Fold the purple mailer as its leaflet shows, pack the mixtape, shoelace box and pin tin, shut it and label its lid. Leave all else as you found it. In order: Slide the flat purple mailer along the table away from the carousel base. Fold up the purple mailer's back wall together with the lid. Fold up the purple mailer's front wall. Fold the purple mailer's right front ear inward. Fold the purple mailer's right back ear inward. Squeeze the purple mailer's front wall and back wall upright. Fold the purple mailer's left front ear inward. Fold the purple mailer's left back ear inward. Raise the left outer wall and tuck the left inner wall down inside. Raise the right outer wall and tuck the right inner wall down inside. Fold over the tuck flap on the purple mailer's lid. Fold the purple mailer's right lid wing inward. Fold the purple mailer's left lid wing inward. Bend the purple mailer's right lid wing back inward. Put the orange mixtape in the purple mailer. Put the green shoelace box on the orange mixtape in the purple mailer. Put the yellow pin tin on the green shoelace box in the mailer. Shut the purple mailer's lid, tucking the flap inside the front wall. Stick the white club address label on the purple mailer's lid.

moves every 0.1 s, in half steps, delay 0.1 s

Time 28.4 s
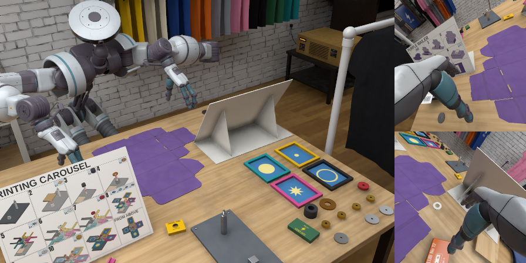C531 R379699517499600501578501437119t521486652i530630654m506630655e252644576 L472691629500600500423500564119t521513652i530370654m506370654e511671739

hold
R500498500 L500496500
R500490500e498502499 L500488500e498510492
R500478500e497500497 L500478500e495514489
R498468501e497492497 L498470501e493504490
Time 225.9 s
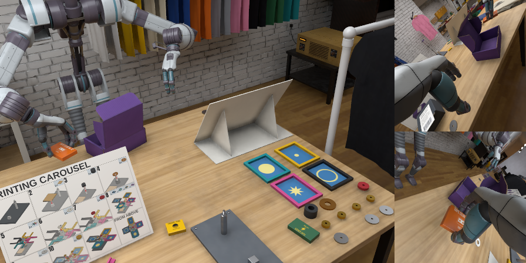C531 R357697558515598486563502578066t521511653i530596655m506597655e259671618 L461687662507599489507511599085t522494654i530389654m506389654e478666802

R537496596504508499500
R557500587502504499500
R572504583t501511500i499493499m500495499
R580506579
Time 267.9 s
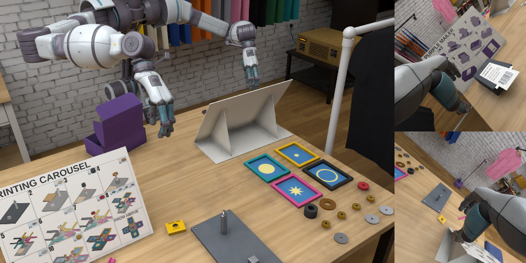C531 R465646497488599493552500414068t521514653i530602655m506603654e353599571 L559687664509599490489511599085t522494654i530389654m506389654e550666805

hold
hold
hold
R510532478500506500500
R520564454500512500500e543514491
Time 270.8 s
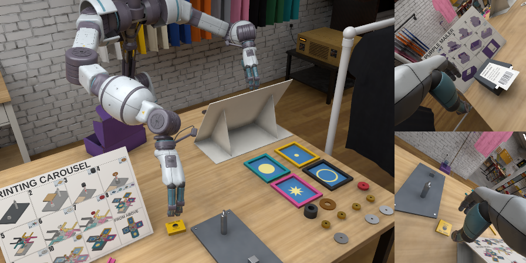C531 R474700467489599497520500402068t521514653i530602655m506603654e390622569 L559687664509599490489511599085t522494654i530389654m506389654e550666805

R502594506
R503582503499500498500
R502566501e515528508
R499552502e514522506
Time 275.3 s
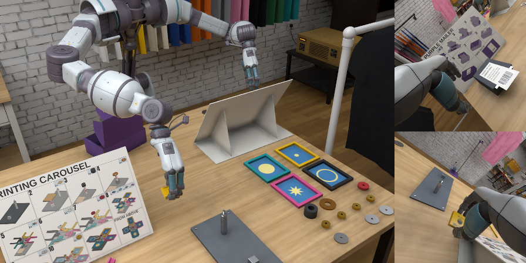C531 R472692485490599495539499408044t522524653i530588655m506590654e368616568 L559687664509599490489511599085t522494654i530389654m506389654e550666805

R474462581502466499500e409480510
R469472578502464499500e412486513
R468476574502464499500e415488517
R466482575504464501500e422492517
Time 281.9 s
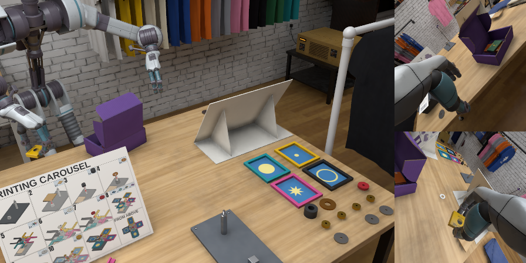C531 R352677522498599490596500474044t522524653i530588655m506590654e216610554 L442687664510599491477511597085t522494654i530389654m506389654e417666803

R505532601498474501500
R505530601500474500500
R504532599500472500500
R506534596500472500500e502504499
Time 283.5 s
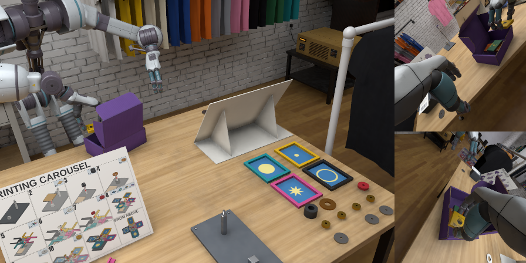C531 R380697593505599489589500546044t522524653i530588655m506590654e249617547 L442687664510599492477510597085t522494654i530389654m506389654e417666803

R573514514500480500500e580510503
R565526500499486498500e566516505
R545540491e543520506
R524554489e526528505
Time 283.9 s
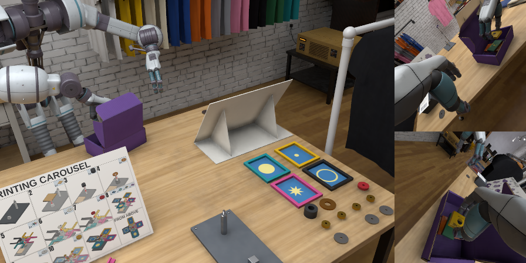C531 R396703595507599490582501558044t522524653i530588655m506590654e269621548 L442687664510599492477510597085t522494654i530389654m506389654e417666803

R510552493e514528504
R501548496500500500500e507524502
R500532500e502514501
R500520500
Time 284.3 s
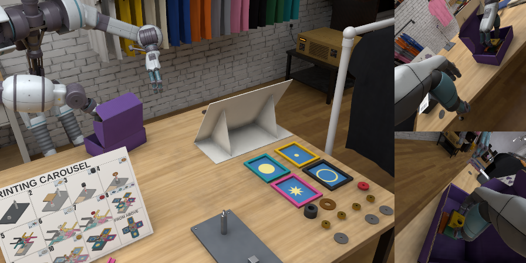C531 R397713594506599490582500558044t522524653i530588655m506590654e271626548 L442687664510599492477510597085t522494654i530389654m506389654e417666803

R502504499
hold
hold
hold
R500500500 Li500503500m500502500
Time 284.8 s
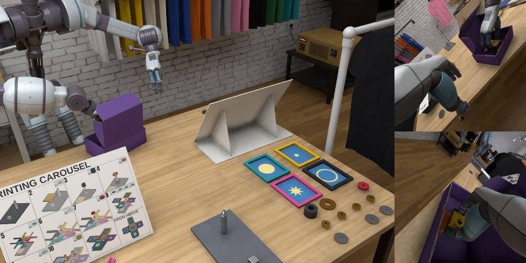C531 R397713594507599490582500558044t522524653i530588655m506590654e272626548 L442687664510599491477511597085t522494654i530389654m506389654e417666803

R500502500t501507500i500495499 Lt500497499i500507500m500505500
R500504500t500502500i500498500m500499500 Lt500493499i500510500m500508500
Rt500500499i500501500m500501500 Lt500490500i500511500m500510500
Rt500500499 Lt500489500i500511500m500511500
Rt500499500i500501500m500501500 Lt500489500i500511500m500511500
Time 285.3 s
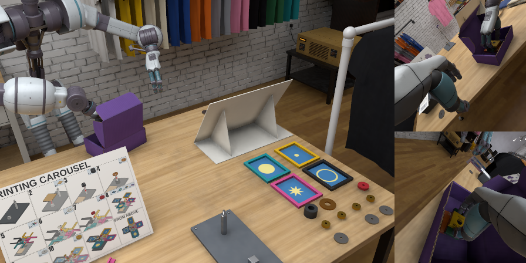C531 R398714594507599490582500558047t522523653i530589655m506590654e272626549 L442687664510599491477511597066t522486653i530401654m506399655e417666803

Ri500501500m500501500 Lt500490500i500511500m500511500
Rt500497500i500503500m500503500 Lt500491500i500511500m500511500
Rt500494500i500508500m500507500 Lt499491500i500510500m500511500
Rt500495500i500508500 Lt499491500i500504500m500505500
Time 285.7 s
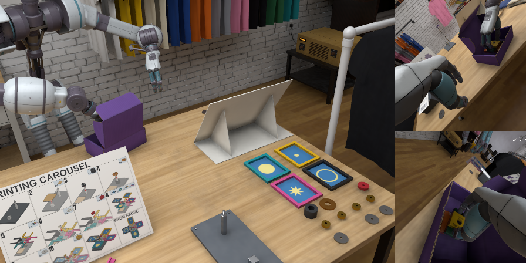C531 R398714594507599490582500558049t522522653i530590655m506592654e272626548 L442687664510599491477511597043t522476653i530413654m506411655e417666803

Rt500498500 Lt500491500i500503500m500505500
Lt501496499i500504499m500503499
Lt500501500i500501500m500501500
Lt500499500m500501500
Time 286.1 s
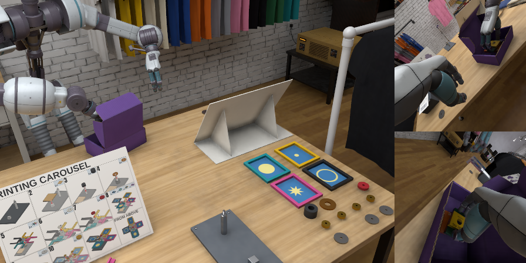C531 R398714594507599490582500558060t522517653i530598655m506598654e272626548 L442687664510599491477511597026t522466653i530420654m506419654e417666803

Lt500495499i500502500m500502500
Lt501485497i499508498m500505499
Lt500499500i500500501m500499500
L506500500i500497501m500498500
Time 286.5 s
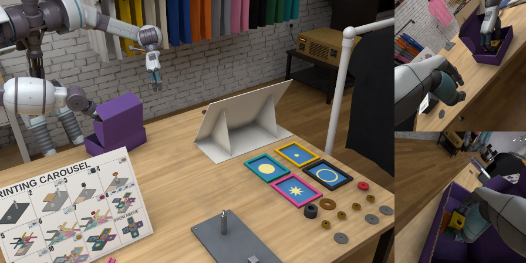C531 R398714594507599490582500558060t522517653i530598655m506598654e272626548 L442687664510599491477511597014t522457651i530425653m506422654e417666803

R500494500 L544500502496496499500t499507502
R498484501 L585500504491492498500
R497464503 L604502505489490499500
R492446507 L606502506489488499500
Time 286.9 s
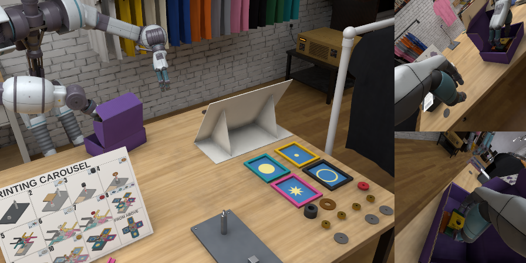C531 R397710594507599490582500558060t522517653i530598655m506598654e271625548 L457687664511599487473515595024t521464653i530420655m506419654e417666803

R473432514e471464494 L606500506489488497500
R450434515e452462493 L606500504489490497500
R433444505500504500500e429470494 L603500503489490497500
R419464486502508499500e412480497 L603500503489488497500
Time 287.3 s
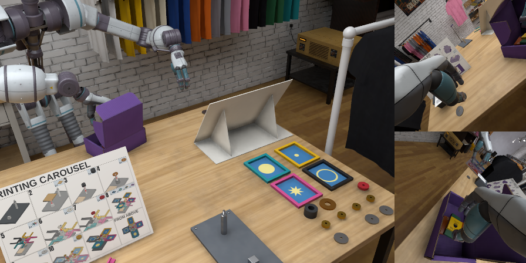C531 R388697597507599489582500557060t522518653i530598655m506598654e260618547 L480687665512597480466523591024t521465653i530420655m506419654e418667799

R415478460502512501500e400484500 L605502502489488497500
R417484439501516502500t500499500i500501500m500501500e395488506 L605500502489488497500
R421484430501518502500t500497500i500503500m500504500e395488510 L605500502489488497500
R423480431501518502500e398488515 L606500504489488497500
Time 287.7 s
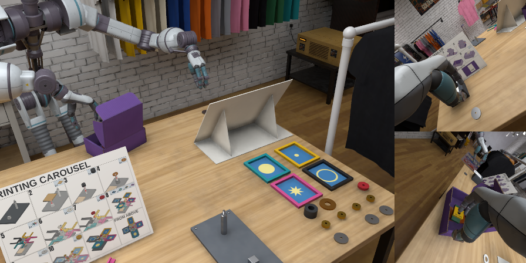C531 R370692586506599489588500547062t522517653i530599655m506599654e238615548 L502687665515595473459531586024t521465653i530420655m506419654e421670792

R424472433501512502500e406488520 L606502504489488497500
R427462436e411486522 L599500504490490495500
R436460440e427488522 L559504501494494495500
R453458445503504503500e449486517 L520500498
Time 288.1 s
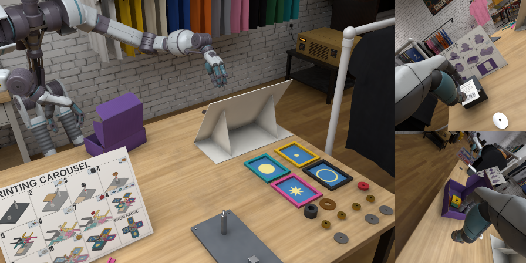C531 R355685572505599489591500542066t522515653i530601655m506602654e219612553 L522687666518593468454537581024t521465653i530420655m506419654e424671783

R483464455507514510500 L502498499499498498500
R513474465511522517500
R535478471514528519500
R544480472516530520500
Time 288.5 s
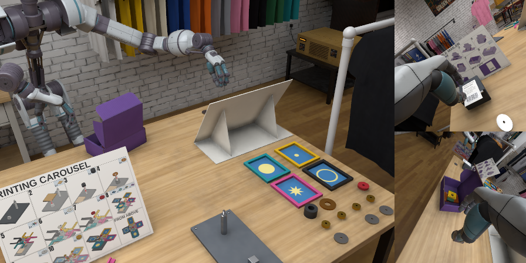C531 R354679564495600497595506529066t522515653i530601655m506602654e221610552 L522687666519593467453538580024t521465653i530420655m506419654e424671783

R545480474516528520500
R541478475514528519500
R539478476514528519500e563478488
R538480474514528519500
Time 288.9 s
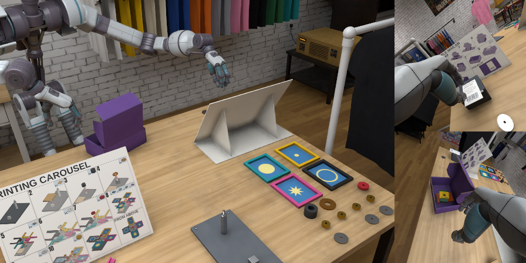C531 R363674559481597512598518510066t522515653i530601655m506602654e235607549 L522687665519593468453538580024t521465653i530420655m506419654e424671783

R540482474514528519500
R540482474514528519500
R540482472513528517500
R538480472513528517500
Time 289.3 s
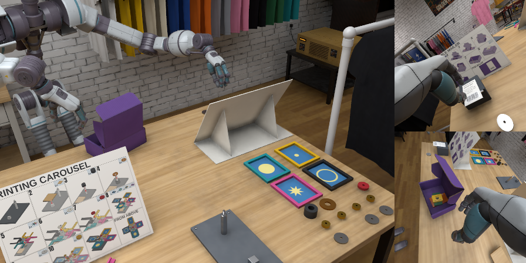C531 R371670554471592528594532492066t522515653i530601655m506602654e248604547 L522687665519593468453538580024t521465653i530420655m506419654e424671783

R536480475514528519500e560482499
R537480479514528519500e563482500
R540486488514528519500e561486503
R543490498514528519500
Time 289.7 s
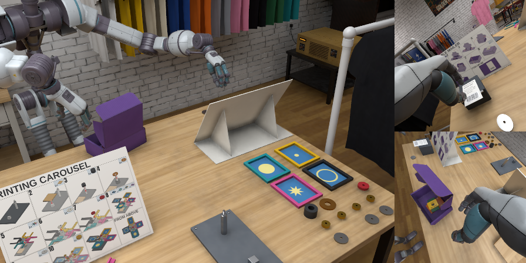C531 R379666550466583544586547477066t522515653i530601655m506602654e262601547 L522687666519593468453538580024t521465653i530420655m506419654e424671783

R545490512514528519500
R547492524514526519500
R548492528513526517500
R548492528513528517500e555492509 L500500500
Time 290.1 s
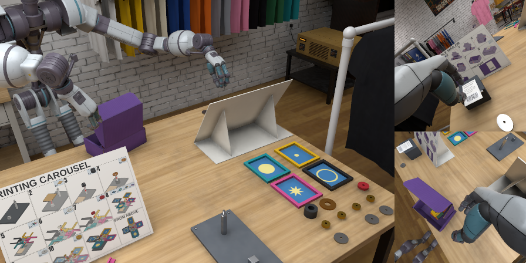C531 R389663555466573560572561467066t522515653i530601655m506602654e275600548 L522687665519593468453538580024t521465653i530420655m506419654e424671783

R546494528516528518500e555490511
R546494528516528518500
R546492528514528519500
R546494530514528519500
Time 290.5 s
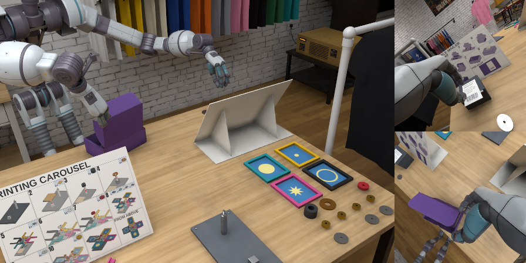C531 R399661561471561574555574461066t522515653i530601655m506602654e287599551 L522687665519593468453538580024t521465653i530420655m506419654e424671783

R552500541512522513500
R557504552509516508500e553504516
R563512565504508505500e558500520
R564514569e559500522
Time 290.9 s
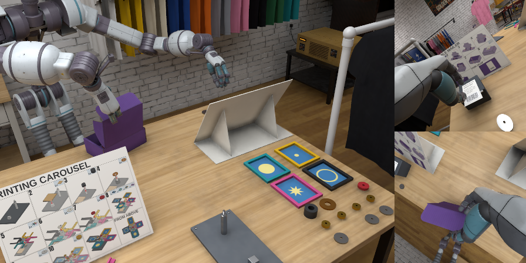C531 R411661572476553581544581460066t522515653i530601655m506602654e299599555 L522687665519593468453538580024t521465653i530420655m506419654e424671783

R543512548
hold
hold
hold
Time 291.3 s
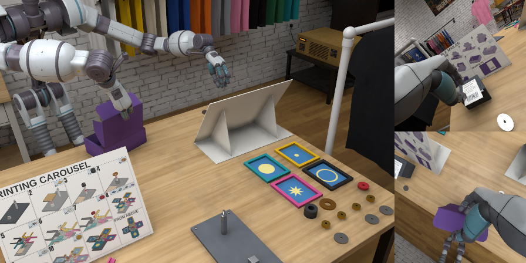C531 R417663578476553581543581460066t522515653i530601655m506602654e304600557 L522687666519593467453538580024t521465653i530420655m506419654e424671783

hold
hold
L504502501
hold
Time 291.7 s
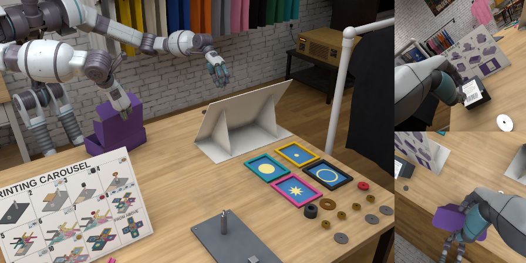C531 R417663578476553581544581460066t522515653i530601655m506602654e304600556 L522687665519593468453538580024t521465653i530420655m506419654e424671783

hold
hold
R502524499
R502548499501500502500t500501500i500499500m500498500
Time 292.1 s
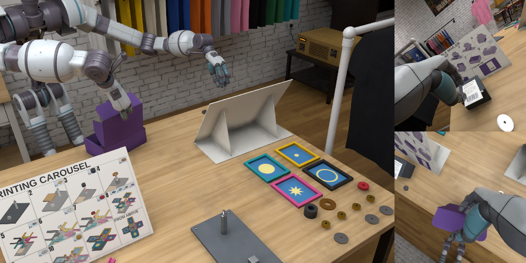C531 R417663578476553581544580460066t522515653i530601655m506602654e303600556 L522687665519593468453538580024t521465653i530420655m506419654e424671783

R498554507497492505500
R492540515492484509500t500503500i500498500
R486528523486476510500t500505500i500495500m500496500e532488516
R482520524483472511500i500495500m500495500
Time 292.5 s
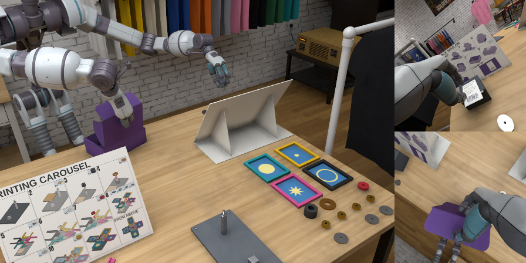C531 R415673580467555577543581460063t522516653i530600655m506600654e307604558 L522687665519593468453538580024t521465653i530420655m506419654e424671783

R486510523476476505500t500505500i500496500m500495500
R487510520470480496500t500501500i500499500m500501500
R489502518468482491500t500505500i500498500m500501500
R486502517468482491500t500504500
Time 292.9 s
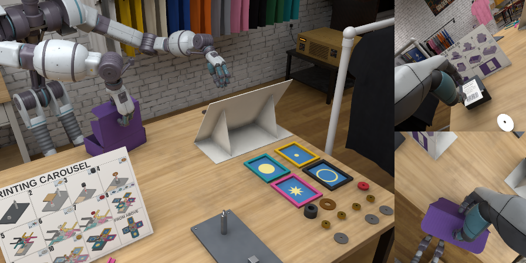C531 R412676584455567559549574454057t522519653i530595655m506597654e310599560 L522687665519593467453538580024t521465653i530420655m506419654e424671783

R486502517469486488500t500506500i500496500m500497500e480458497
R486504517472490483500t499505499i500496499e473460493
R484504515475496478500t499505499m500496499e461466489
R480508516476498476500t499505500i500497500m500497500e456474486
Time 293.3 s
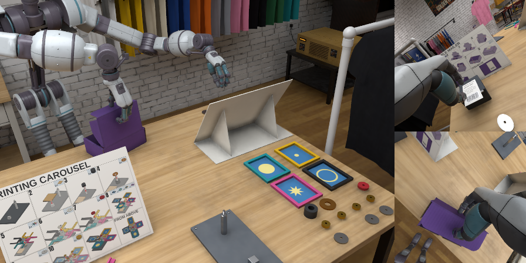C531 R409678587460584536562554443048t522524653i530590654m506594654e304588558 L522687666519593467453538580024t521465653i530420655m506419654e424671783

R478508517478500475500e457474488
R477512519478500475500t499504500i500498500m500498500
R475512522478500473500t499504500i500497500m500497500
R471518527475500472500t499504500
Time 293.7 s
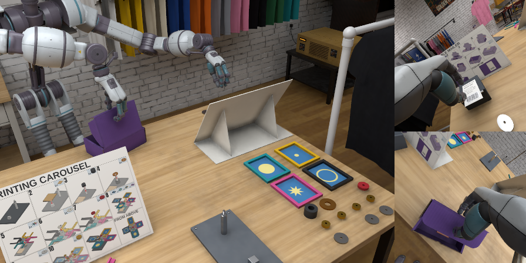C531 R404680590477595521570531436042t522527653i530588654m506591654e295583556 L522687665519593467453538580024t521465653i530420655m506419654e424671783

R469522528475500472500t500504500i500497500m500498500
R470524526475500472500t500504500m500498500e482500495
R472528525476500474500t500505499i500496499m500497500
R474532524476500474500
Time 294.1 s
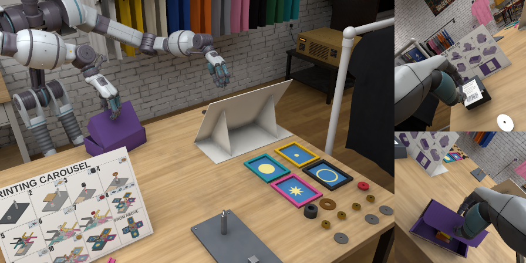C531 R399684595497600502574503433038t522529653i530587655m506588654e290583555 L522687665519593467453538580024t521465653i530420655m506419654e424671783

R473536522476500474500i500496499m500498500
R477532521476500474500e508540493
R485522513485500484500i500497500e513524500
Re506510500
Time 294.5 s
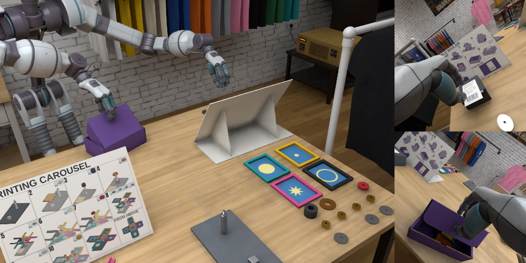C531 R395689599515598487573480434037t522529653i530586654m506587654e291590553 L522687665519593468453538580024t521465653i530420655m506419654e424671783

Rt499503500i500497500
Rt499502500i500498500m500499500
Rt499502500
Rt500501500i500499500m500501500
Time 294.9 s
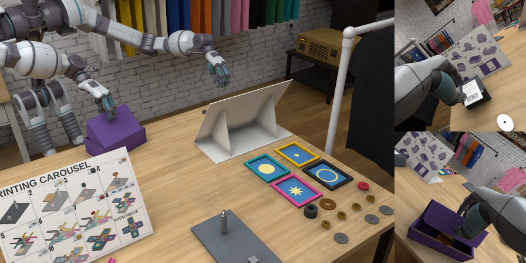C531 R395689599515598487573480434038t522529653i530586655m506587654e291590553 L522687665519593467453538580024t521465653i530420655m506419654e424671783

Rt500503500m500500499
Rt500506499i500496499m500499499
hold
Rt500506499m500498500
